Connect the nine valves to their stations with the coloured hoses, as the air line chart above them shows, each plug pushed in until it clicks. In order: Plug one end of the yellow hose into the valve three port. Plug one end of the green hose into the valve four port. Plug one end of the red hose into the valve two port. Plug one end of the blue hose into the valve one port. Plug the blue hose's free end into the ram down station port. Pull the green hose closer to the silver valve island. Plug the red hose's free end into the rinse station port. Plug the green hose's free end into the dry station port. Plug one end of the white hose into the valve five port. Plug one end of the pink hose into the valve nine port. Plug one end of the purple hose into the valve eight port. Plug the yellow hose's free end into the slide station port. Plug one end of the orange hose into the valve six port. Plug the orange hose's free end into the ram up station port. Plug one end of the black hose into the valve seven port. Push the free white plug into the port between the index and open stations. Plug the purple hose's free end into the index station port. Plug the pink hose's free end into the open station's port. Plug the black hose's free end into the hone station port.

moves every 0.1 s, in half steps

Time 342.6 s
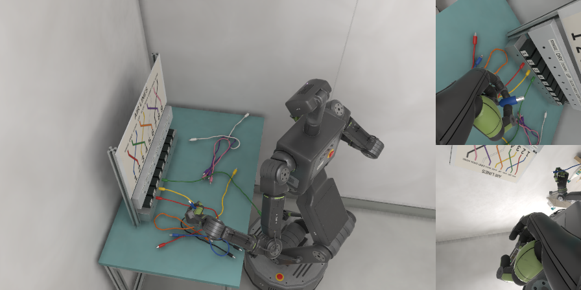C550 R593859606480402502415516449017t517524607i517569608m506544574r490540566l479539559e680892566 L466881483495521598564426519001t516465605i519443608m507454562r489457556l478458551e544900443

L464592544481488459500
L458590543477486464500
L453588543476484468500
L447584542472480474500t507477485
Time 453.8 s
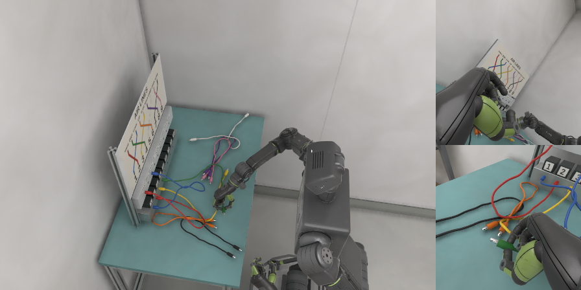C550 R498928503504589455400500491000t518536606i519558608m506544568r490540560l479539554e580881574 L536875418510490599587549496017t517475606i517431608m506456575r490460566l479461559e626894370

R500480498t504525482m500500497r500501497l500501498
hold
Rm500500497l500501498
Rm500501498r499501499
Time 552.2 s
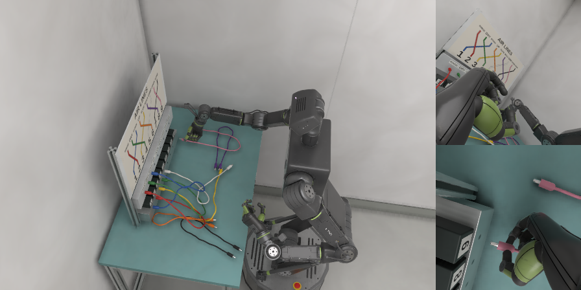C550 R447928609443557441512576563003t517533607i519556609m507546562r490543556l477542551e548892613 L531875483510490599587549496017t517475606i517431608m506456575r490460566l479461559e620894435

R492500500499502496500
R488502500499502494500
R488500500499502492500
R488500500498502490500
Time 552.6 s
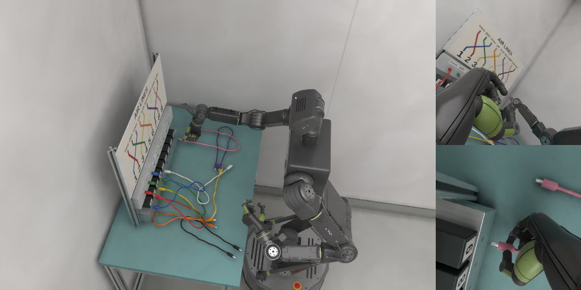C550 R446928609444559442515576563003t517533607i519556609m507546562r490543556l477542551e544890612 L531875483510490599587549496017t517475606i517431608m506456575r490460566l479461559e620894435

R488500500499502492500
R490500500499502494500
R494500499499502494500
R496498499
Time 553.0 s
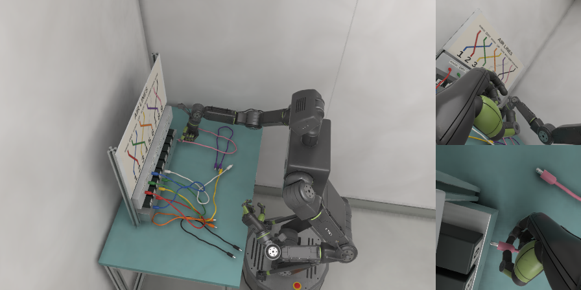C550 R443929609447562442521576561003t517533607i519556609m507546562r490543556l477542551e539887610 L531875483510490599587549496017t517475606i517431608m506456575r490460566l479461559e620894435

hold
hold
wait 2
R498498502
R494498503
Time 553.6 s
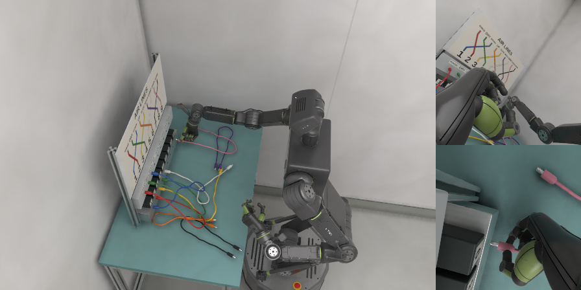C550 R443929609447562442521576561003t517533607i519556609m507546562r490543556l477542551e538886610 L531875483510490599587549496017t517475606i517431608m506456575r490460566l479461559e620894435

R492498501
R492498500
R494498499
hold
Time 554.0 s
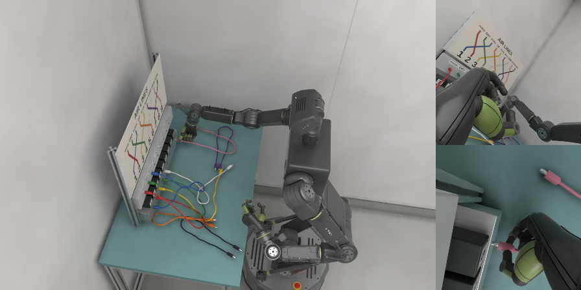C550 R441929610447562442521576561003t517533607i519556609m507546562r490543556l477542551e536884609 L531875483510490599587549496017t517475606i517431608m506456575r490460566l479461559e620894435

hold
Rt502512493i504480486m500499501l501500500
Rt502515491i504478484
R498496500t503519488i505475480
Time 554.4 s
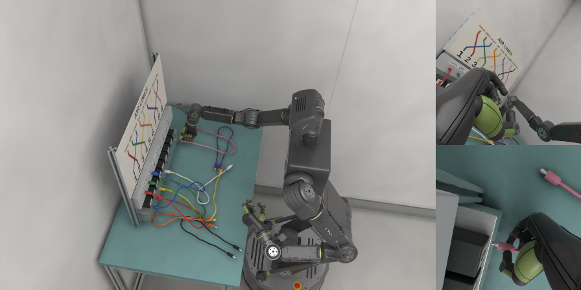C550 R441929610447562442521576561002t517533607i519556609m507545563r490543556l478542551e536884609 L531875483510490599587549496017t517475606i517431608m506456575r490460566l479461559e620894435

R496496503502502502500t503522486i506474478
R493496503501504504500t504524484i507473476
R489494504495506507500
R486492503487506509500
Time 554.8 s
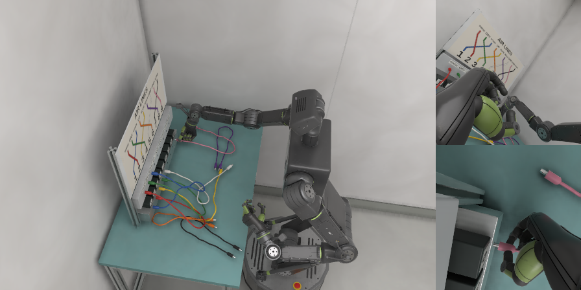C550 R440929610445560443521577560002t515534607i518556608m507545563r490543556l478542551e537885609 L531875482510490599587549496017t517475606i517431608m506456575r490460566l479461559e620894435

R484492503484506511500t506525482i507472478
R486490503484506511500
R486486503495502507500
R484484503510500500500
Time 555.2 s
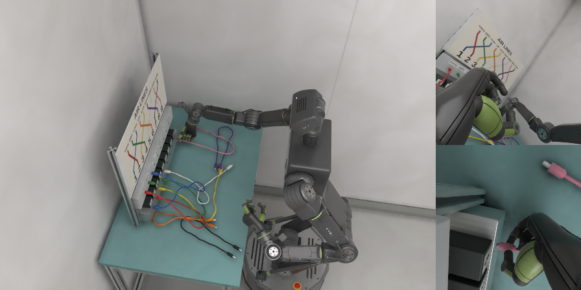C550 R439928610440552439519583552001t515535606i518557609m507545563r490543556l478542551e537886609 L531875482510490599587549496017t517475606i517431608m506456575r490460566l479461559e620894435

R484486503523500494500
R484492501531500492500
R482496501535500491500
R482496501535500489500
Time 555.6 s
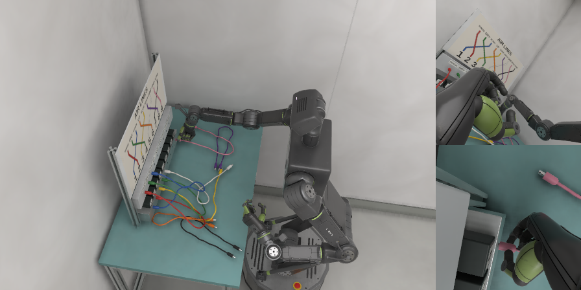C550 R438928611444567452524569568001t515535606i518557609m507545563r490543556l478542551e534883607 L531875482510490599587549496017t517475606i517431608m506456575r490460566l479461559e620894435

R484494501529500490500
R486490501519500494500
R484486503502500502500
R482482503483500509500
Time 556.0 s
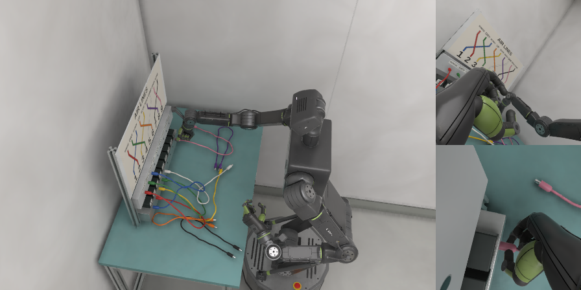C550 R437928611447575461527559576001t515535606i518557609m507545563r490543556l478542551e532881605 L531875482510490599587549496017t517475606i517431608m506456575r490460566l479461559e620894435

R482486503472500513500
R482488503468500514500
R482490503466500515500
R480492504467500517500e503494514
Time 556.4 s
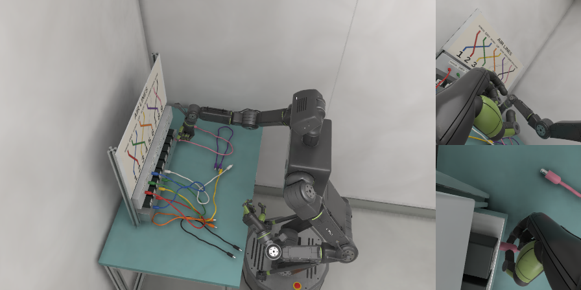C550 R437928611443563448524574563001t514535606i518557609m507545563r490543556l478542551e534883607 L531875483510490599587549496017t517475606i517431608m506456575r490460566l479461559e620894435

R478488504476500513500
R478484502
R478482502507498503500
R480482502516498499500
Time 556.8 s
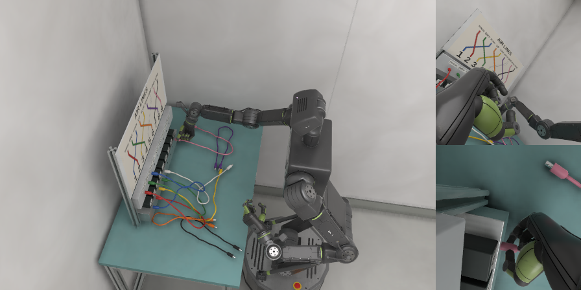C550 R437928611440554441521582554000t513536605i518558609m507545563r490543556l478542551e535883608 L531875482510490599587549496017t517475606i517431608m506456575r490460566l479461559e620894435

R486486501518500499500
R494492501515502501500
R500498500509504504500t507522484i507469476
R504502501505506505500
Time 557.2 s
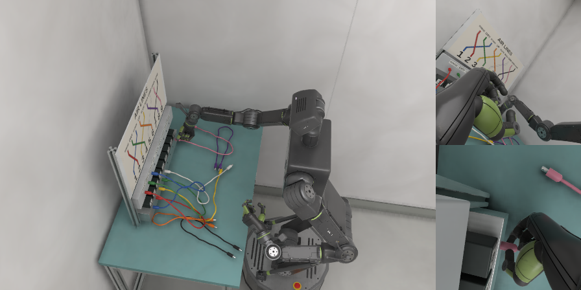C550 R437928611440560447522576561001t514536605i518558610m507545563r490543556l478542551e536885609 L531875482510490599587549496017t517475606i517431608m506456575r490460566l479461559e620894435

R504502501503504504500
R504502501502502502500
R504502501
R504502501500502500500
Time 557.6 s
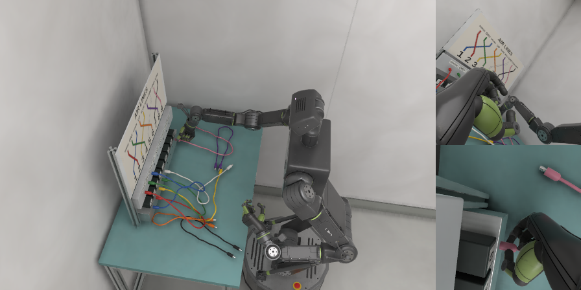C550 R437928610437560450521575562001t515536606i518558610m507545563r490543556l478542551e538887609 L531875482510490599587549496017t517475606i517431608m506456575r490460566l479461559e620894435

R504500501
hold
Rt506523485i507472478
Rt505516489i505478484m500500502r500499502l500499501
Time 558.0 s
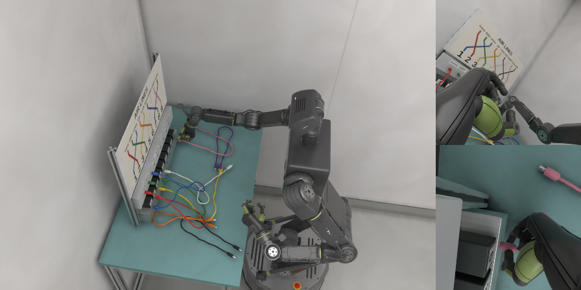C550 R437928610437559450522575562001t515535606i518558609m507545563r490543556l478542551e538887609 L531875482510490599587549496017t517475606i517431608m506456575r490460566l479461559e620894435

Rt503502497i501496494m500499506r500498506l501498505
Rt502492499i499510498m500497509r500499506l500499506
Rt502491500i499512498m500499508r500499508l501498507
Rt501488501i498512499m500499504l500499506
